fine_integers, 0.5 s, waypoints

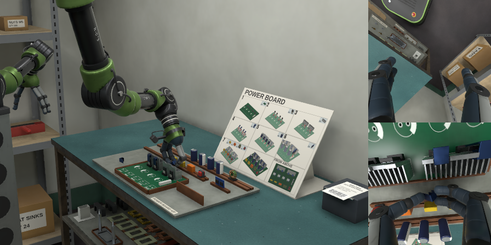R 508 -180 30, 5 -1 -100, 28 96 1, 16, tips 0 -18 129, 12 16 131, -12 15 130. L 324 412 175, 0 0 -100, -35 94 0, 126, tips 0 75 145, 12 -74 147, -12 -74 147. Base. Camera -686 -1256 654, 73 63 -28, 65 -76 0
50818,-18012,3000,4364,30642,-6,1623,0,-1753,12903,1152,1648,13053,-1151,1512,12993,32391,41192,17501,-5507,30915,15,12610,0,7518,14543,1151,-7408,14653,-1151,-7408,14653,0,0,0

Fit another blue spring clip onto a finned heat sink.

49159,-18562,6509,12063,25449,910,146,0,-1436,12795,1151,1364,12965,-1151,1408,12958,32378,41173,17505,-5508,30912,13,12610,0,7520,14542,1151,-7410,14652,-1151,-7410,14652,-2,-1,4
